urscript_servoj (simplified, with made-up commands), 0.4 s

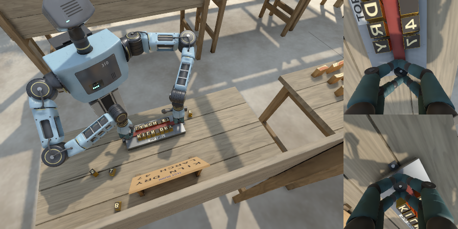R joints 48 30 -77 126 -125 102 144, 300 -47 914, 0 0 -100, -56 83 0, 0, tips 21 -3 128, 19 6 130, -19 3 128, -19 -4 129. L joints 91 57 -112 114 -99 70 -155, 424 226 916, 1 0 -100, -84 55 -1, 0, tips 20 0 126, 19 -8 130, -19 0 127, -19 8 131. Torso joints 761. Base. Camera 797 -151 1791, -41 36 -84, 68 74 -1
right: servoj([0.8429, 0.5165, -1.3438, 2.1930, -2.1826, 1.7873, 2.5061])
right: rq_move(255)
right: set_thumb([0.021, -0.003, 0.128])
right: set_index([0.019, 0.006, 0.130])
right: set_middle([-0.019, 0.003, 0.128])
right: set_ring([-0.019, -0.004, 0.129])
left: servoj([1.5865, 0.9952, -1.9461, 1.9810, -1.7251, 1.2279, -2.7091])
left: rq_move(255)
left: set_thumb([0.020, 0.000, 0.126])
left: set_index([0.019, -0.008, 0.130])
left: set_middle([-0.019, 0.000, 0.127])
left: set_ring([-0.019, 0.008, 0.131])
set_torso([0.761])
set_base([0.000, 0.000, 0.0000])

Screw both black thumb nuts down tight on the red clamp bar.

right: servoj([0.8265, 0.5111, -1.3221, 2.1920, -2.1905, 1.8059, 2.6161])
right: rq_move(188)
right: set_thumb([0.019, -0.021, 0.131])
right: set_index([0.019, 0.023, 0.131])
right: set_middle([-0.019, 0.022, 0.130])
right: set_ring([-0.019, -0.022, 0.131])
left: servoj([1.5871, 0.9922, -1.9459, 1.9819, -1.7243, 1.2337, -2.8285])
left: rq_move(190)
left: set_thumb([0.019, 0.021, 0.131])
left: set_index([0.019, -0.021, 0.130])
left: set_middle([-0.019, -0.027, 0.131])
left: set_ring([-0.019, 0.022, 0.131])
set_base([0.000, 0.000, 0.0002])
